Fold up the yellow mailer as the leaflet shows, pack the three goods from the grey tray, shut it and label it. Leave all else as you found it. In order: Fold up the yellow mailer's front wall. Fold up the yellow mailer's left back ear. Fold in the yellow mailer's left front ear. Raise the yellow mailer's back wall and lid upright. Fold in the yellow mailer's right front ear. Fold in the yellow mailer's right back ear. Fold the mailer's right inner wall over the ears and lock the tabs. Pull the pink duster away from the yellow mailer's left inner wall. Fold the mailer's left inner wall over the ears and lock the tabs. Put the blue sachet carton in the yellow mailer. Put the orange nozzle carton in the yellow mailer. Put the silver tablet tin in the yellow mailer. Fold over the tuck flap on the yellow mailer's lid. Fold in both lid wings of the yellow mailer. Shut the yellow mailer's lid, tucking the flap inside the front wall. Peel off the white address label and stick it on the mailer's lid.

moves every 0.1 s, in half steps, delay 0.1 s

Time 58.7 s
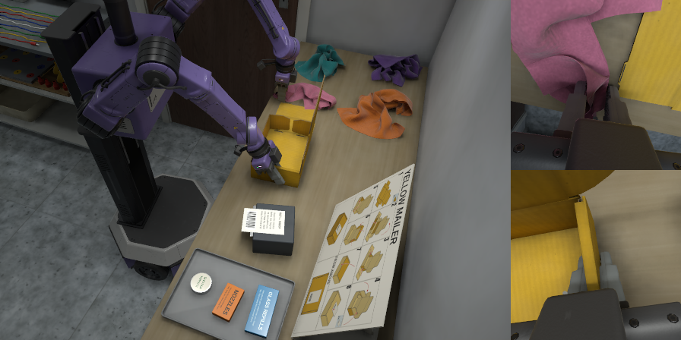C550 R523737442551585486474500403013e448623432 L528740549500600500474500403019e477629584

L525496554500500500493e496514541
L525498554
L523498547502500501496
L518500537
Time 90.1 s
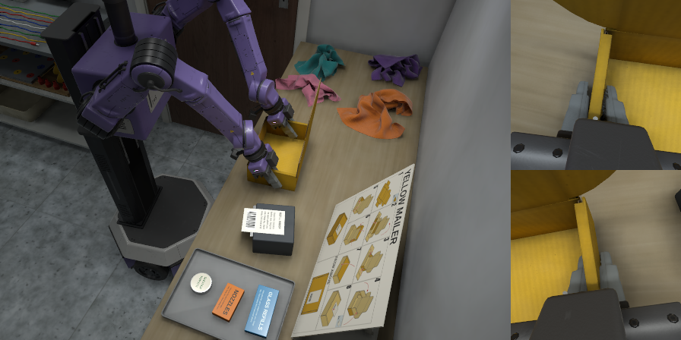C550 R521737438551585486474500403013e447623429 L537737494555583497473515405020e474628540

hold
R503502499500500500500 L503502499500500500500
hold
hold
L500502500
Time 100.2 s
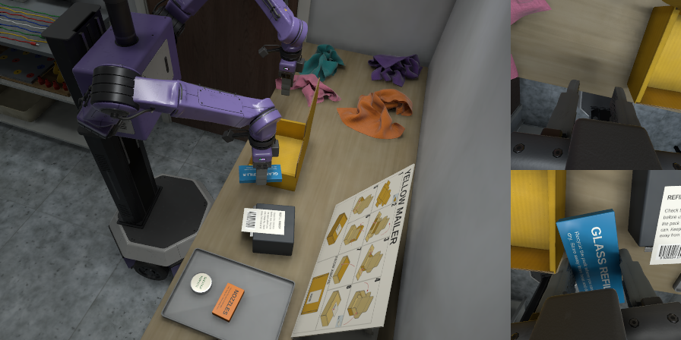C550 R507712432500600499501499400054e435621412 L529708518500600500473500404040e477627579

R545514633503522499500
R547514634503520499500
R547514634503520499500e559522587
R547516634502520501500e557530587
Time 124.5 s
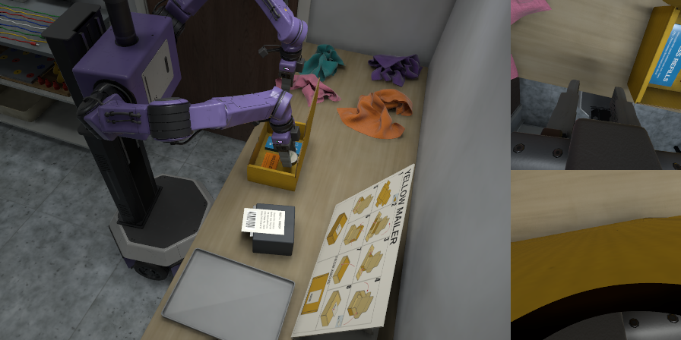C550 R529728455523597493473500404055e454645410 L529708518500600500473500404040e477627579

R500558500
R500536500
R498524499
hold
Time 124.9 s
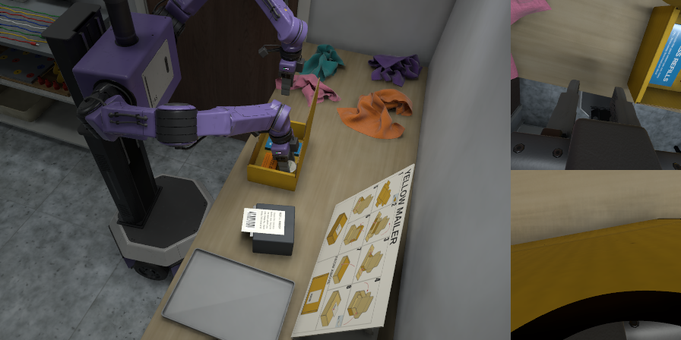C550 R529738455523597493473500404055e457649411 L529708518500600500473500404040e477627579

hold
R500502500
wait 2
R500502500500500500511
hold
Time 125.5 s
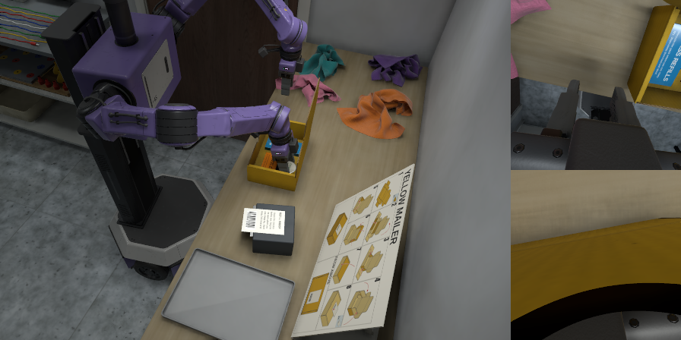C550 R529739455523597493473500404055e457650411 L528708518500600500473500404040e477627579

hold
hold
R500494500
R500486500
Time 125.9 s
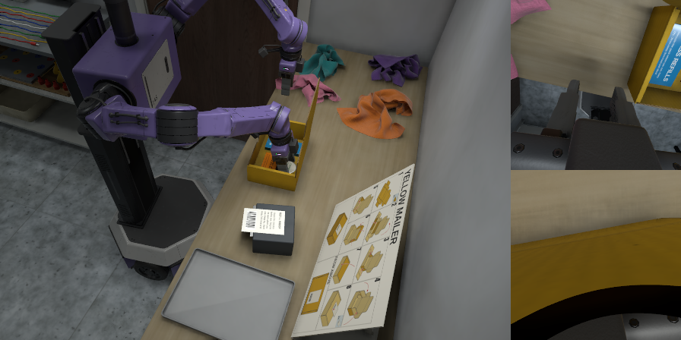C550 R529739455523597493473500404066e458650411 L528708518500600500473500404040e477627579

R493468502
R482442505e479472487
R468414509e467456484
R454388513502502501500e456444480
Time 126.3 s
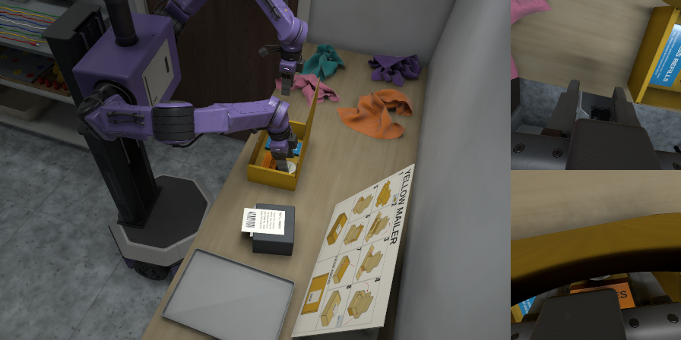C550 R527731456524597493473500404066e454645409 L529708518500600500473500404040e477627579

R450378506509512505500e448440478
R452380492521532513500e444452470
R463394476531550520500e447468467
R475410467540560525500e454484465
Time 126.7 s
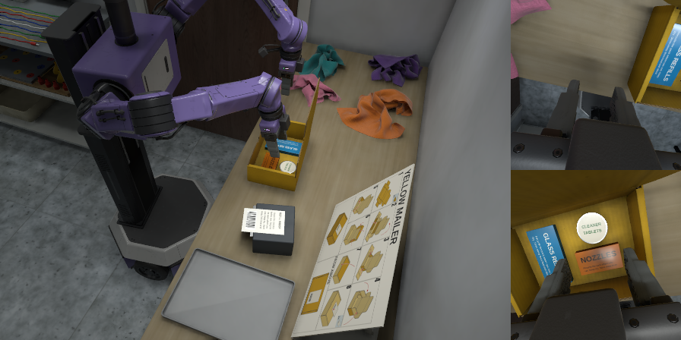C550 R519712456520598498463506407066e447637406 L528708518500600500473500404040e477627579

R484422464544564526500e460494467
R488426463544566526500e463498465
R488426463544568526500e464500468
R489424461544568526500e462500467
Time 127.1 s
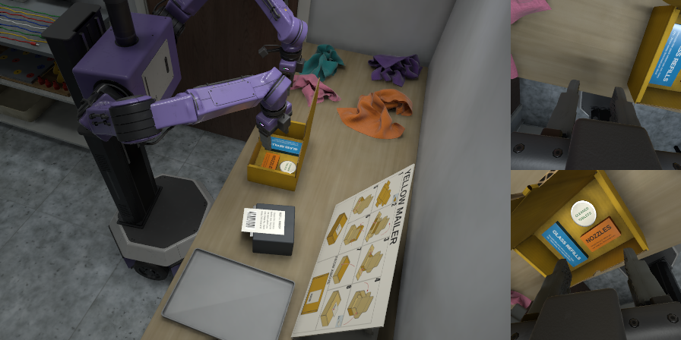C550 R516698449508598519429519432066e440635400 L529708518500600500473500404040e477627579

R491424462545568524500e461502469
R493424462543566524500e461502471
R495424463543566524500e460502473 L497502491499500496500
R495424461542566526500e460504473 L489508474497500489500
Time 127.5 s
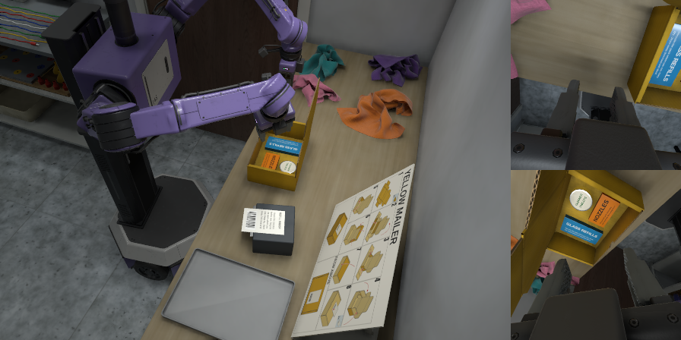C550 R515684443506591542406519472066e433636394 L528708518500600500473500404040e477627579

R507420463545566524500 L480516450494500479500
R524414461543564524500 L472524429492500470500
R559420470536554519500 L470530420490500465500e481472454
R598432486523534513500 L473538418490500464500e480474442
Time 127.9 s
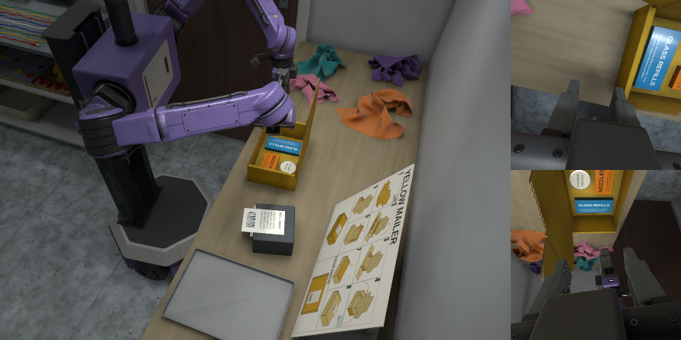C550 R517670436514578560401506515066e427636390 L525711509513599497473500404040e475624576

R610466511511516505500 L485546435490500470500
R590504534504506501500 L497554455493500481500
R557538547 L510558476
R528552551 L514558488
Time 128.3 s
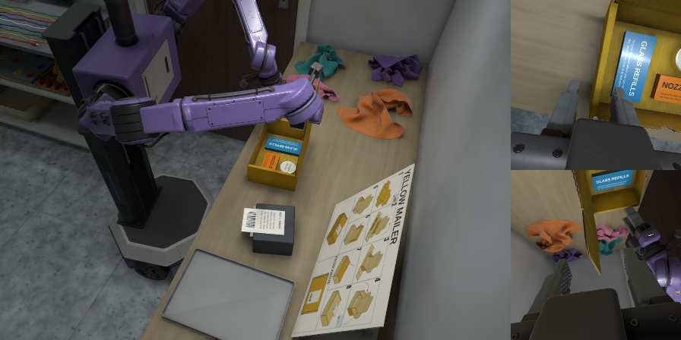C550 R534666439518574565404500527066e441636400 L523720498529595492473500404040e474622563

R515554546 L515554492
R510546541 L514548496
R510534530 L511534499
R505518516
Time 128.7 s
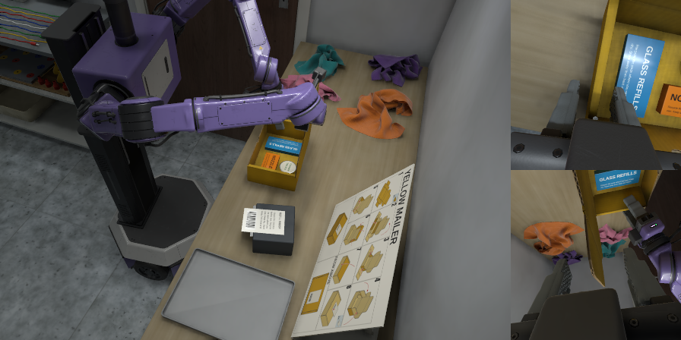C550 R537673445518574564404500527066e443637401 L525728496529595492473500404040e477625560

hold
hold
L500500500
hold
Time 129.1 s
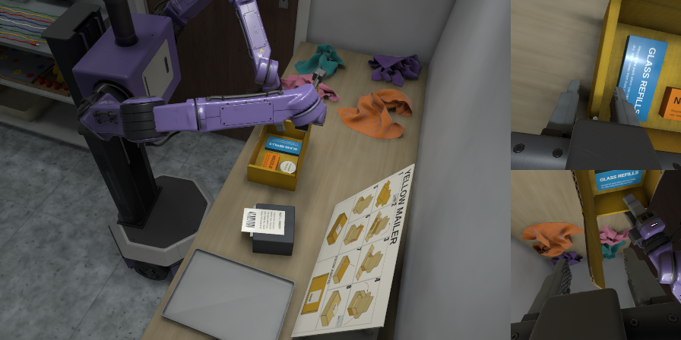C550 R537675447518574564404500527066e444637402 L526730496529595492473500404040e477626559

R500500500500500500460 L500500500500500500460
R500500500500500500460 L500500500
R498500499500500500460
R498500499500500500473
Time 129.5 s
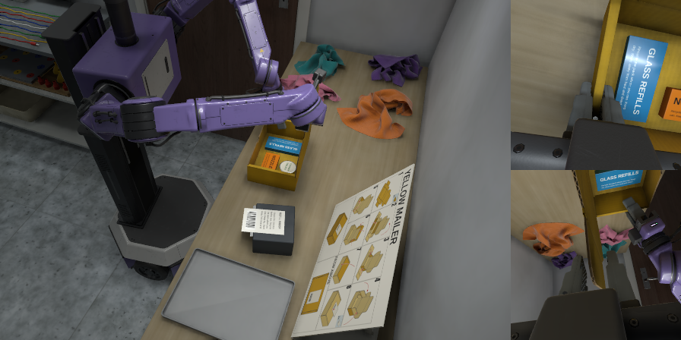C550 R537675447518574564404500527026e443637402 L526730496529595492473500404013e477626559

hold
R500500500
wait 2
R497500501498500493500
R492500504493500481500
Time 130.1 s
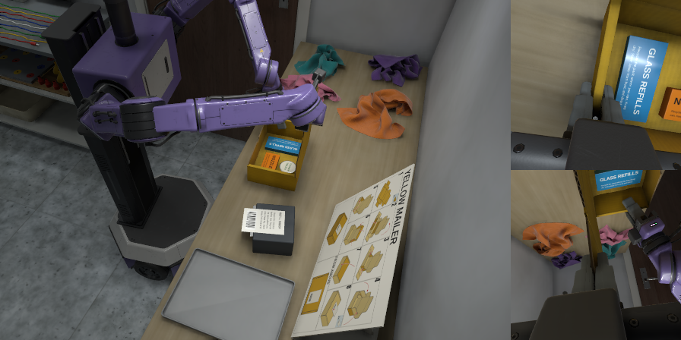C550 R537675447518574564404501527006e443637401 L526730496529595492473500404013e477626558

R487502507490500464500e447490461
R481504507484500449500e428490448
R479506508483500440500 Le503502505
R479510508480500435500
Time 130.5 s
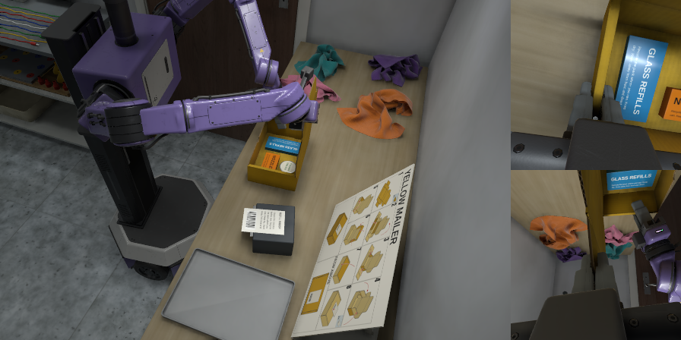C550 R535675447531573561405519527006e436636396 L526730496529595492474500404013e477626558

R481512507481500433500
R483516507481500433500
R488520505480500435500
R495522503482500436500
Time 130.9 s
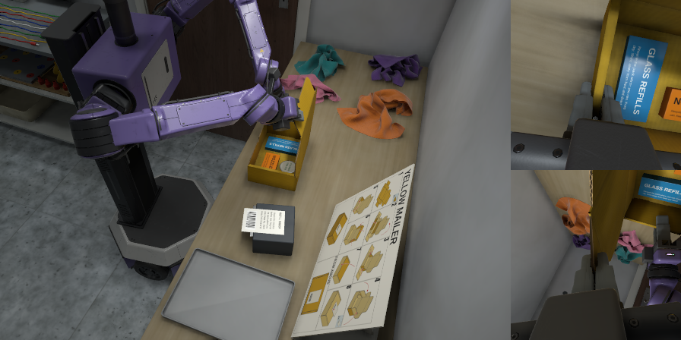C550 R531676448559561553421557522006e421635388 L526730496529595492474500404013e478626559

R503524503482500436500
R508528502482498436500
R512530502482498436500e518438556
R515530498482500436500e542448559
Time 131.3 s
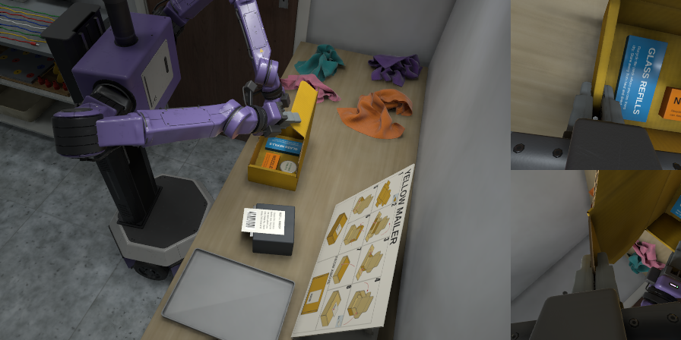C550 R530679449579539547450585514006e415632388 L526730496530595492474500404013e478626559

R518530495480500435500e560478544
R521532494480502435500e571520516
R524534491480502435500e577552494
R526534489482502436500
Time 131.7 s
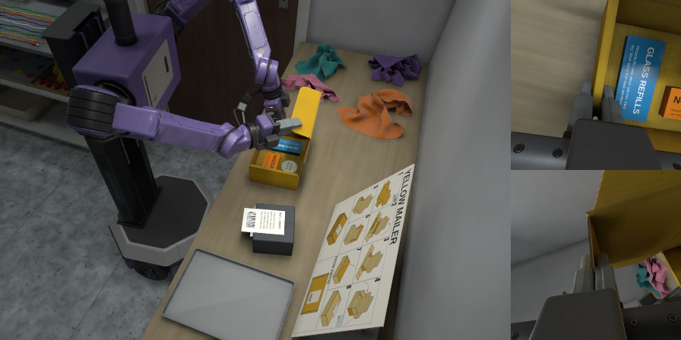C550 R533684449589506545492600502006e427630395 L526730497530595492474500403013e477626559

R529534488482502436500
R531536489482502436500
R518528491486502456500
R497510497495502488500
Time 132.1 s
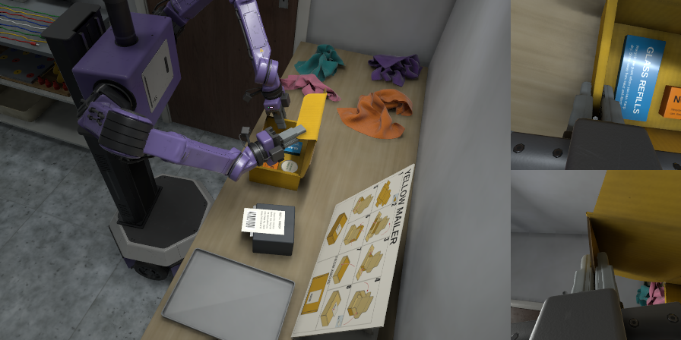C550 R537689448585476546531595492006e439645393 L526730496530595492474500403013e477626559

R472490504505502525500
R455478511514500550500
R450474514516500557500
R454478513515500553500
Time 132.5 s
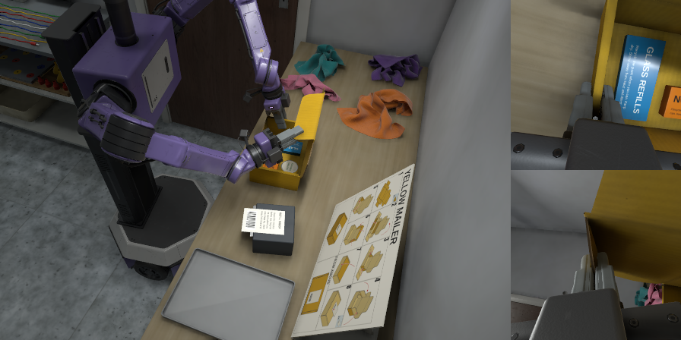C550 R534688448588483545523597493006e434639392 L526730496530595492474500404013e477626559

R468486509510500536500
R484492504506500521500
R496498501
hold
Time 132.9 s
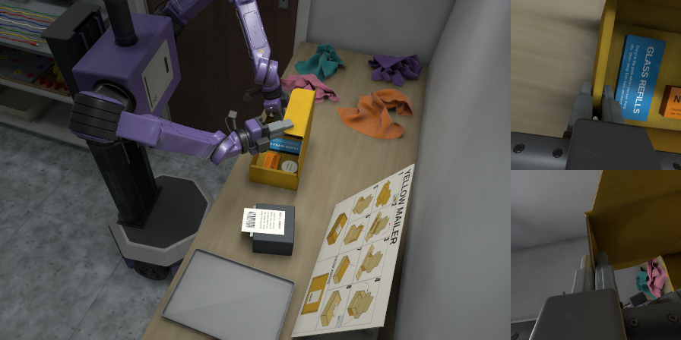C550 R527685450590503544497600501006e422629394 L526730496530595492473500404013e477626559

hold
R502502501500500500534 L500500500500500500527
hold
hold
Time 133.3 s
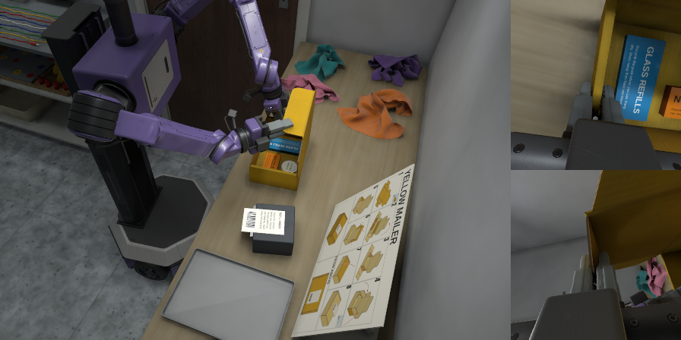C550 R527685450590503544497600501023e422629394 L526730496530595492473500404027e477626559

R500500500
R497498497 L498496499
R481492486501498509500 L493476502
R465486472504496516500 L486454506
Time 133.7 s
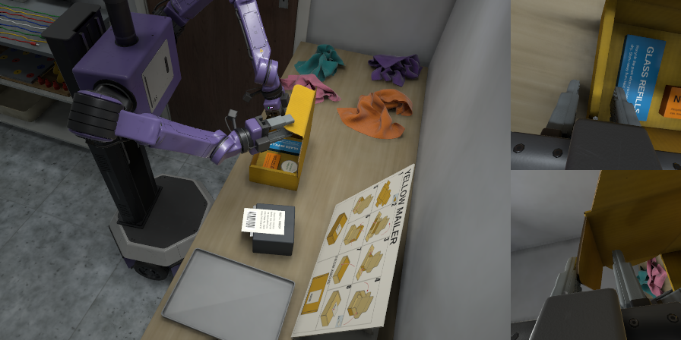C550 R526685449589504545495600501040e421628393 L526729496530595492473500404040e477625559

R460484467504494522500 L487446509500504500500
R465486470504494522500 L493450510498508499500
R475490478502494521500 L499460510498514499500e497496545
R480494483501494523500e442536463 L504464514498516499500
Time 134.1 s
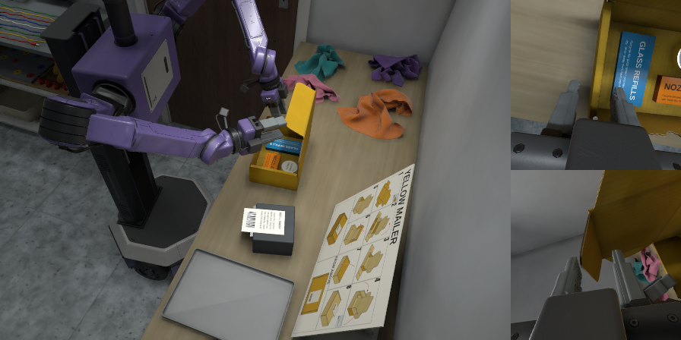C550 R520682444587513547484599503040e411628390 L524721498530595490471500404040e474622563

R480496492501492523500e437604426 L504464514498518499500
R483492482501494523500e443670407 L503462511499518497500
R487494473499494525500e462688419 L507466511499522497500
R495496467496494528500e483636453 L513472512499528497500
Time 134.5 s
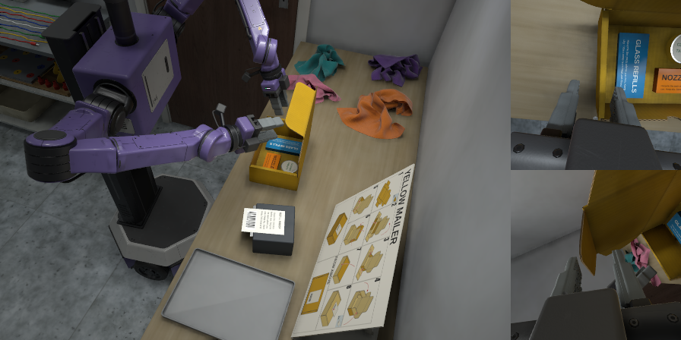C550 R517681441582526551469595502040e399652376 L524713500529594485459499409040e474622574

R496500478494490532500 L518476516496532499500
R499498489494486532500 L517478518496534499500
R499496491492482533500 L517472520494536498500
R498498479482472536500 L522460524495552496500
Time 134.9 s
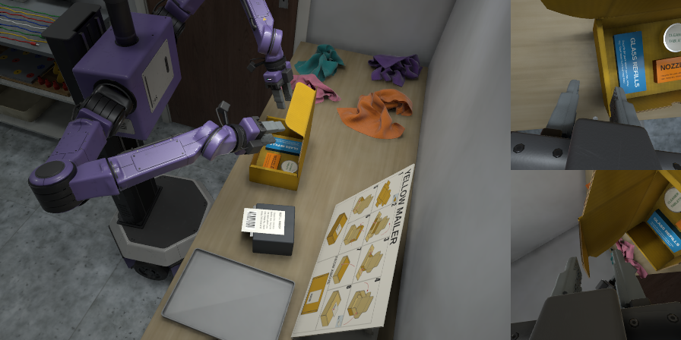C550 R517681438571543555451587496040e400658374 L527709503527594478441497419040e475626583

R499498468470456537500 L530450530493568496500
R503496463461442519500 L537442537491580495500e516574584
R509496465456434499500 L540440542491584495500e517574568
R509500463455430482500 L537440543491584495500
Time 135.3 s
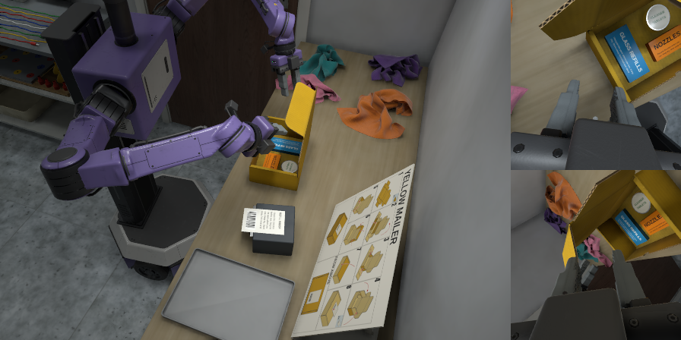C550 R517680432546563562446576463040e410651377 L533700509516592463412496453040e477637597

R509502459455430476500 L536438540491584495500
R507504456456430474500 L535438536491584495500
R510504459456430474500 L543440530492582493500
R514504467459428471500 L561452500494568494500
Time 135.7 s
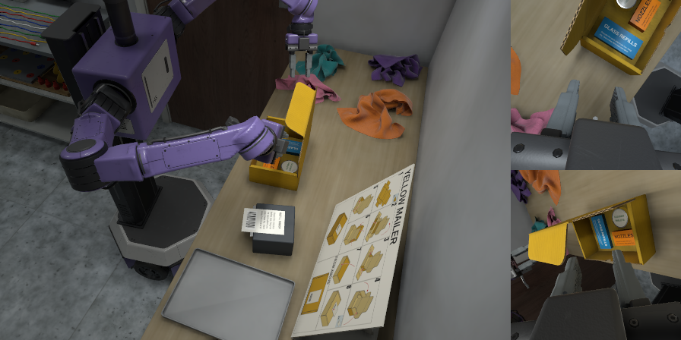C550 R518680425532573561477568431040e417649379 L539690515500590456400497496040e480643600

R518504476464428468500 L573468468495550496500
R520506481469428465500 L567498439
R523508486473426465500 L548524431
R523508493476426463500 L524546443501502498500
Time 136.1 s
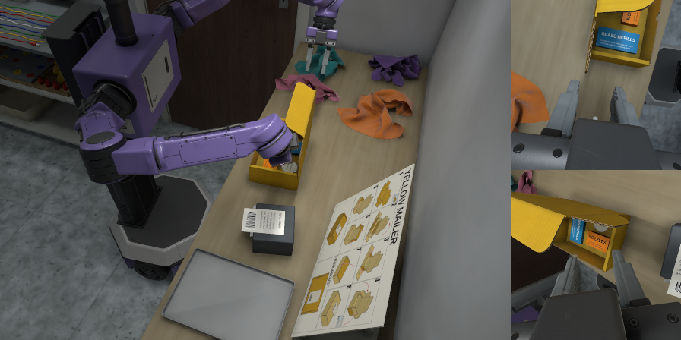C550 R522681421521580556529549418040e428647384 L551686508488588454403499524040e489647582

R523506499476426463500 L507552458e516526474
R523506499476426463500 L496550472
R524506497476426463500e544514520 L494540477
R525508493478424464500 L496526486
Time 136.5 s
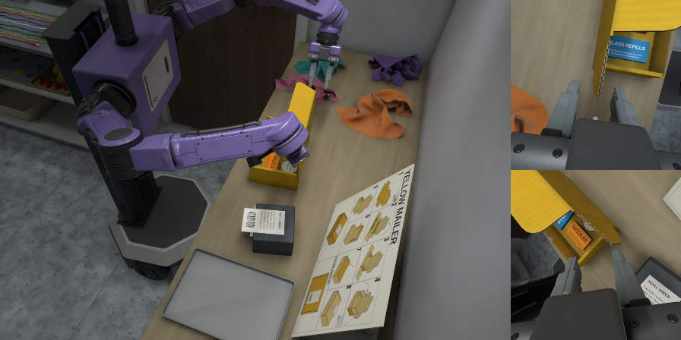C550 R526682420514584552572527436040e436649388 L552695502488588455403500525040e491651578

R525512495478426464500
R523522501481434467500
R522534511484446472500
R517546520489468482500
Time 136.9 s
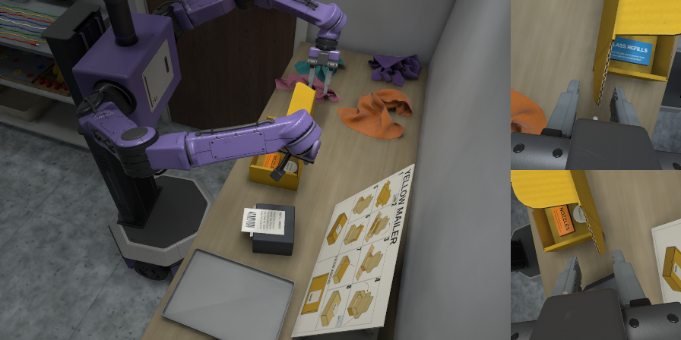C550 R530685420511587547594506466040e441650391 L551696501489588455403500524040e492651578

R513554525494486492500
R507550525
R504542522500500500500
R502524513
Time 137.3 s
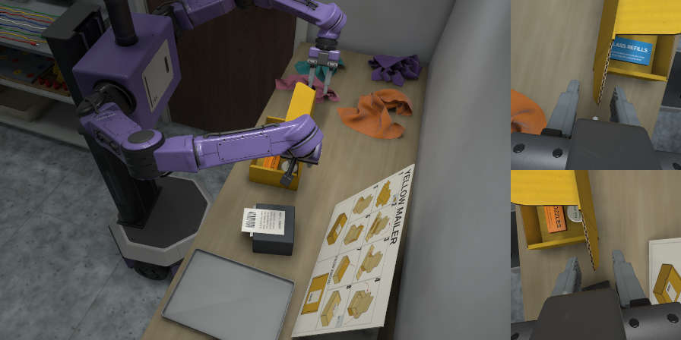C550 R532695424511588545597500476040e443654391 L551696501489588455403500524040e492651578

hold
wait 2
R499500502
hold
Re499500496 Le501494503
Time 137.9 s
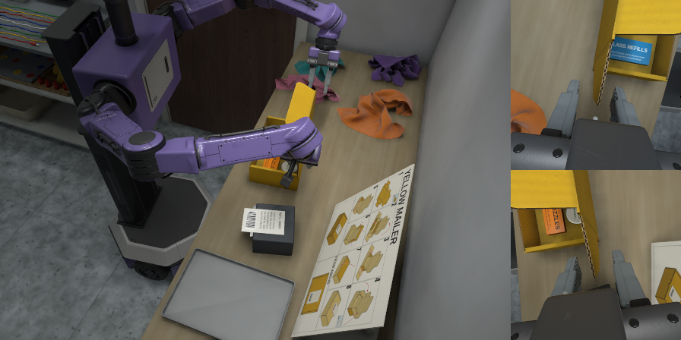C550 R533696425511588545597500476040e443654391 L551696501489588455403500524040e492651578

R500500500 L500502500
Re500488494 Le503484505
Re499482496 Le503480505
R500500500e498474493 Le503472505
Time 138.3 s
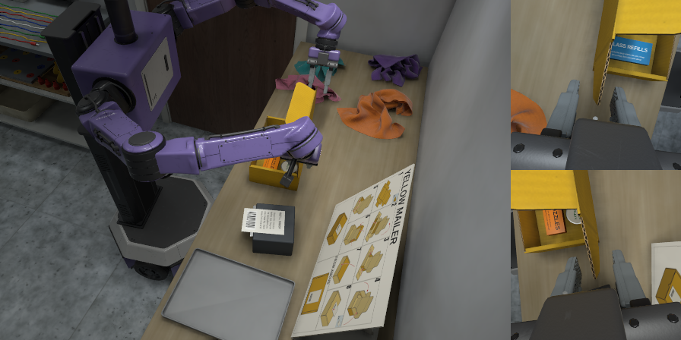C550 R533696425511588545597500476040e443653390 L551696501489588455403500524040e492649579

Re498474493 Le503472505
Re500470494 Le505472506
Re499468496 Le505470506
Re501468496 Le505468506
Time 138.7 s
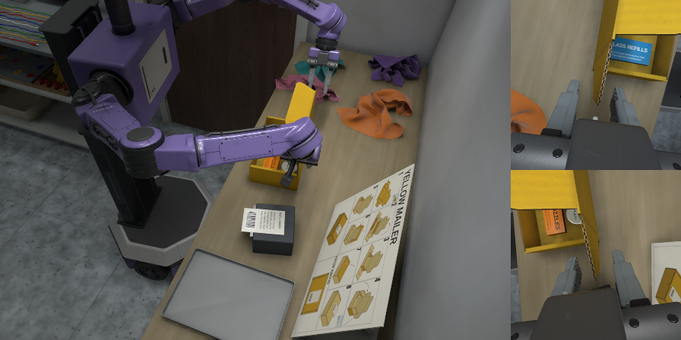C550 R533696425511588545597500476040e443649390 L551696501489588455403500524040e493645579

Re501468496 Le503468503
Re501468496 Le504468501
Re501468498 Le504472501
Re501472498 Le504474501
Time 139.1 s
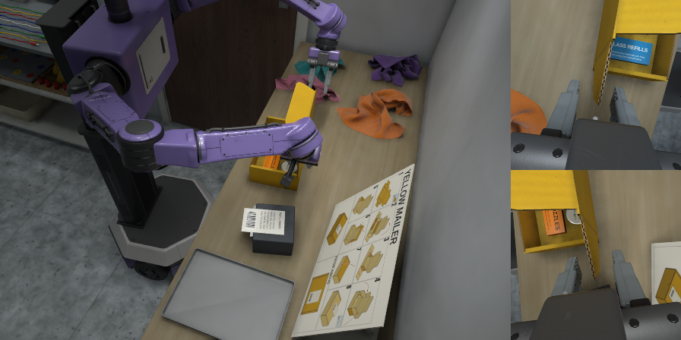C550 R533696425511588545597500476040e443642389 L551696501489588455403500524040e494638580

Re501474498 L499498502e504476501
R500498500e501478498 Le502478501
Re500480500 Le502482501
Re500486500 Le503486499
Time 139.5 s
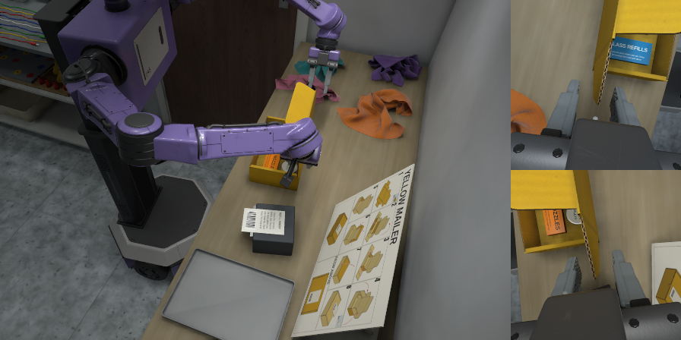C550 R533696425511588545597500476040e444639389 L551696502489588455403500524040e494635580

hold
hold
hold
hold
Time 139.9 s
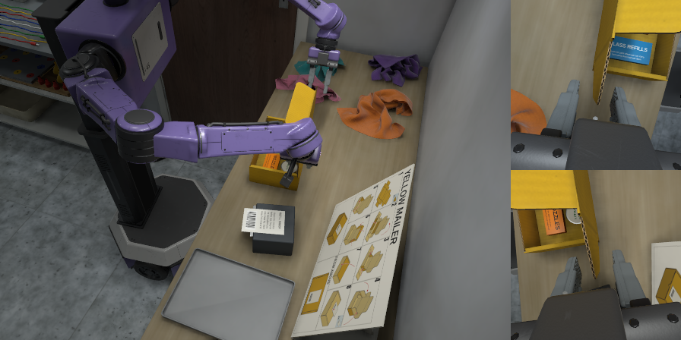C550 R533696425511588545597500476040e444637389 L551696502489588455403500524040e494634580

hold
Le501506503
Le501524509
Le503540511
L500500500e503550509
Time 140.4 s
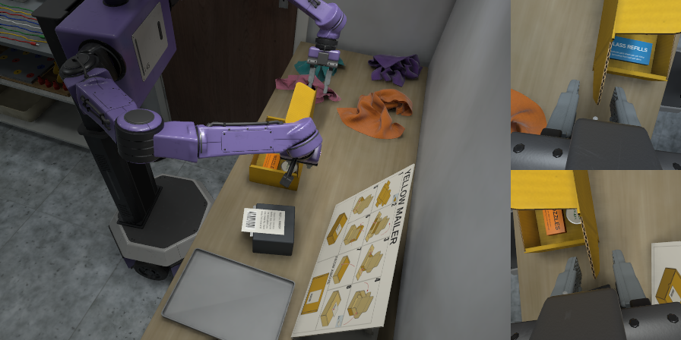C550 R533696425511588545597500476040e444637389 L551696501489588455403500524040e494635580

Le501552509
Le502548507
R498498499500500500460e500500500 L500500500500500500460e499548502
R499498497e500498500 L501500498e498536499
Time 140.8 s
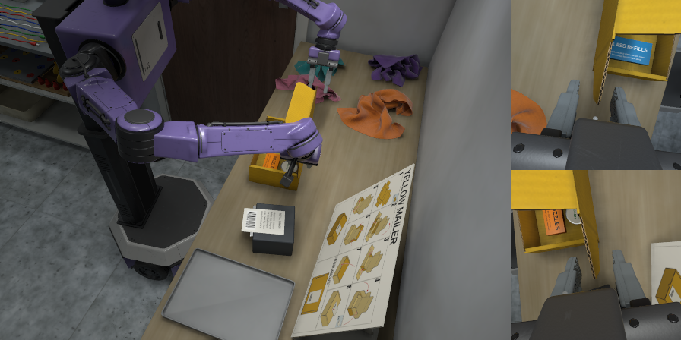C550 R533696425511588545597500476038e444637389 L551696502489588455403500524040e495645582

R501496498 L501498496e502522492
L501496496
R500498500
R495498503500510500500 L496498499500492500500
